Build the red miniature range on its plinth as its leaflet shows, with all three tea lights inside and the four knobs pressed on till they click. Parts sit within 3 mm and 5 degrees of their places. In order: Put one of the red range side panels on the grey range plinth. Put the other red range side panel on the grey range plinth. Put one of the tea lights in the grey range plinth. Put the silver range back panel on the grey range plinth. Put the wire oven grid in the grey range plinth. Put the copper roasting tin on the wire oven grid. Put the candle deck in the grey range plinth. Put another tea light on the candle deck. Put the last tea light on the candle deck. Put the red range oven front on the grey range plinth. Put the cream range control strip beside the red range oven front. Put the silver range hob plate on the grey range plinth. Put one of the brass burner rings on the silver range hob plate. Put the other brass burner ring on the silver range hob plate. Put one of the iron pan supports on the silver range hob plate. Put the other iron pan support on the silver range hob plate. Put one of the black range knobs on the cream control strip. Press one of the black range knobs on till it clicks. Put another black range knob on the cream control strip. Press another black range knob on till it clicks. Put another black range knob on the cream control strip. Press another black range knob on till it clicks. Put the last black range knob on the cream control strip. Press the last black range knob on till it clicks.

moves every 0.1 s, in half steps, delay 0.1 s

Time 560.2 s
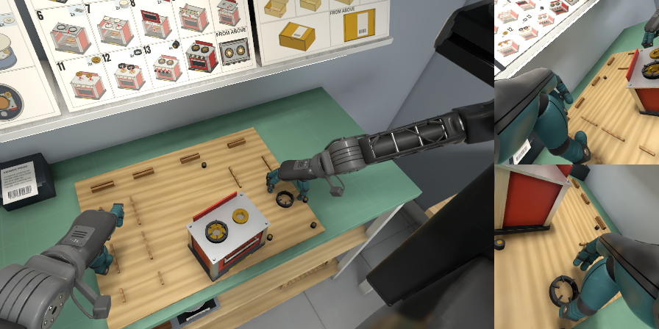C552 R544688373498600501405497530069t515505625i524589626m507589626r490540566e648598367 L452645313504597526489526404032t515486608i515421609m506457574r490460566e433581192

R500520497e494510501
R500518500e494508501
R500516500e496508499
R500510500e498506499
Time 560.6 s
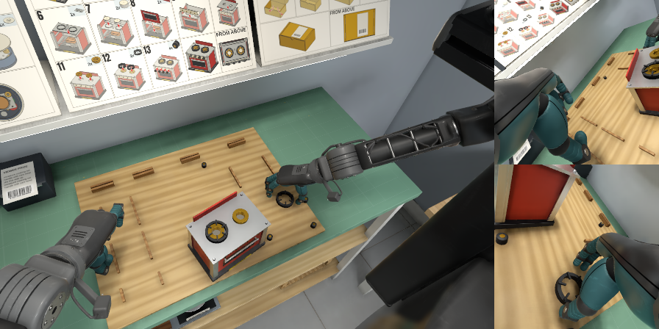C552 R544692372498600502405497530069t515505625i524589626m507589626r490540566e647599367 L452645313504597526489526404032t515486608i515421609m506457574r490460566e433581192

hold
hold
Rt500504500i500496500m500495500
hold
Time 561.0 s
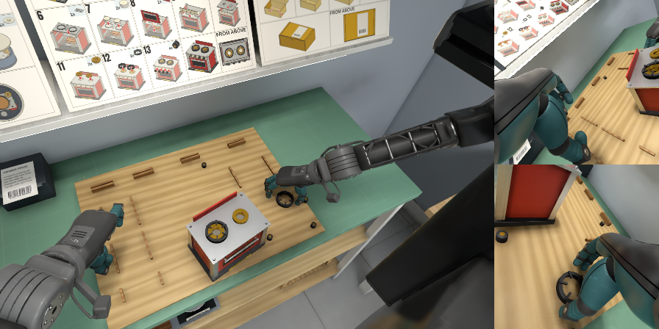C552 R544693372498600501405497530068t515505625i523588626m507588626r490540566e647600367 L452645313504597526489526404032t515486608i515421609m506457574r490460566e433581192

Ri500496500m500495500
R500502500500500500500t500504500i500496500m500495500
Rt500504500i500495500m500494500
Rt500504500i500495500m500494499
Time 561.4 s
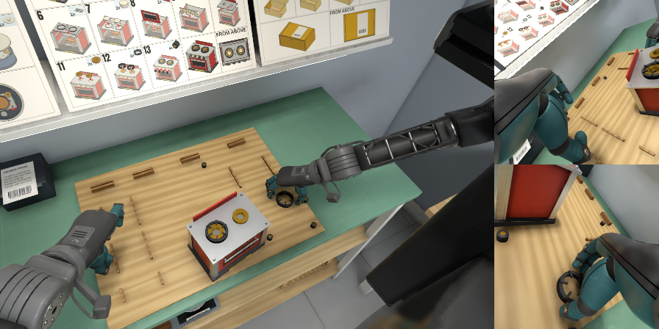C552 R544693372498600501405498530060t515507625i523582626m507580626r490540566e647600367 L452645313504597526489526404032t515486608i515421609m506457574r490460566e433581192

Rt500505500i500495500m500494499
Ri500495500m500494500
Rt500505500i500495500m500495500
Rt500505500i500495500m500495500
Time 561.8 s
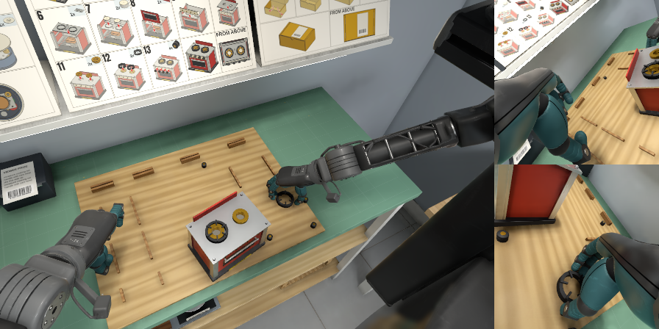C552 R544693372498600501405498530051t515509624i523576626m507573625r490540566e647600367 L452645313504597526489526404032t515486608i515421609m506457574r490460566e433581192

Rt500505500i500495500m500495500
Rt500501500i500494500m499500500
Ri500494500m500501500
Rt500503500i500499500m500498499
Rt501507500i500499499m500496499r500500498
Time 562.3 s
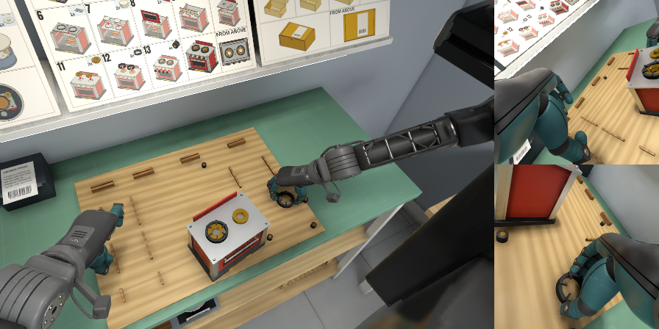C552 R544693372498600501405498530047t515509624i524570626m506571625r490541565e647600367 L452645313504597526489526404032t515486608i515421609m506457574r490460566e433581192

Rr500500497
hold
Ri500498500r500500497
hold
R500498500
R500484500
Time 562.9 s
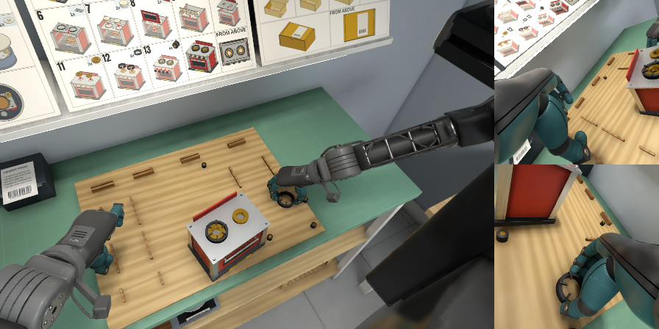C552 R544693372498600501405498530046t515509624i524570626m506571625r490541561e647600367 L452645313504597526489526404032t515486608i515421609m506457574r490460566e433581192

R498466499
R494454495
R485448487500498500500
R468440472500494500500
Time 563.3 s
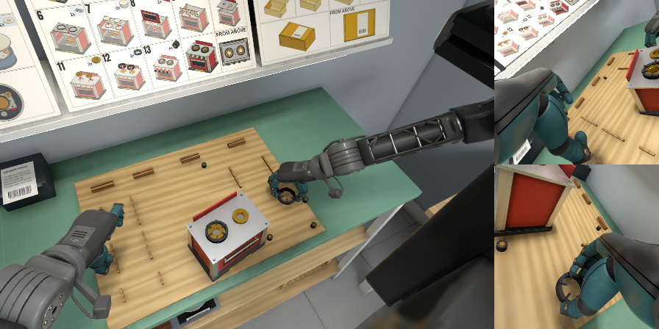C552 R543685371498600501405498530046t515509624i524570626m506571625r490541561e649597367 L452645313504597526489526404032t515486608i515421609m506457574r490460566e433581192

R453430459500492500500
R442424448500490500500
R438420442500490500500
R438420442498490499500e447482528
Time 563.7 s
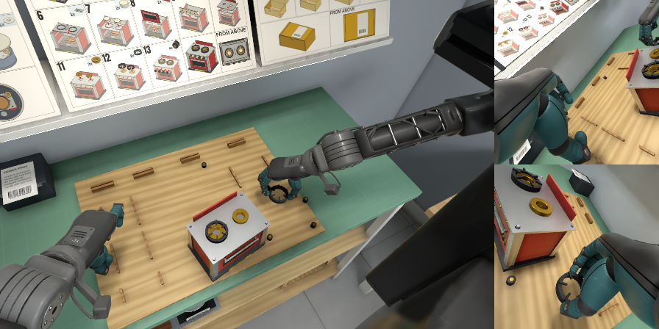C552 R532670361498600502403497524046t515510625i524570626m506571625r490541561e643595371 L452645313504597526489526404032t515486608i515421609m506457574r490460566e433581192

R437420444498490499500e434480529
R432428440500488500500t499506499r500501499e427484529
R430442434500488500500e417494526
R433472436500490500500e414506519
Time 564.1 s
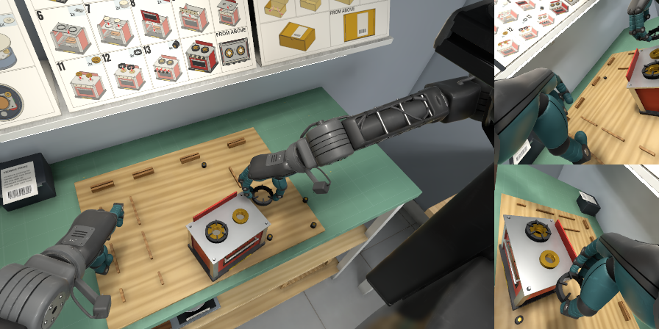C552 R519655349498600501401498516046t515510624i524570626m506571625r490541560e628592377 L452645313504597526489526404032t515486608i515421609m506457574r490460566e433581193

R440502446500492500500e420518511
R462524464e446522503
R481532481
R495520494
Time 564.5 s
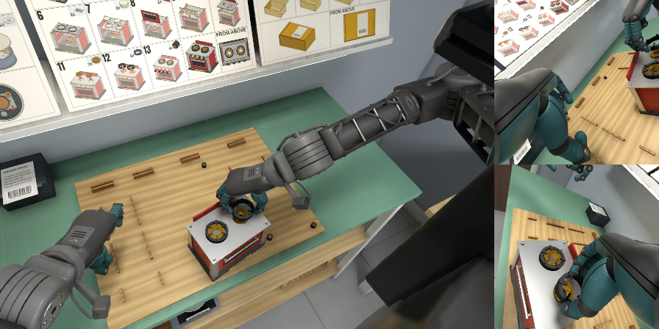C552 R510658341498600501401498513046t515510624i524570626m506571625r490542560e616595378 L452645313504597526489526404032t515486608i515421609m506457574r490460566e433581193

R498508499499498502500
hold
R502500501500500500500
hold
